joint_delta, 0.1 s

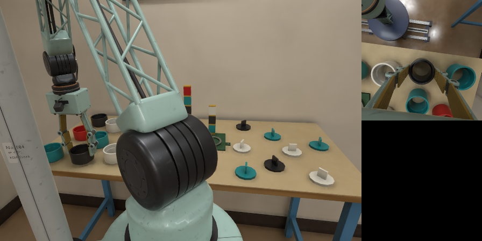R joints -38 30 128 0 22 51, 485 360 840, 0 0 -100, 23 97 0, 88. Torso joints 33. Base. Camera -327 -16 1289, 92 -3 -39, -5 -100 -3

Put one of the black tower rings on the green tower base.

R506475493498531496491 B500500500
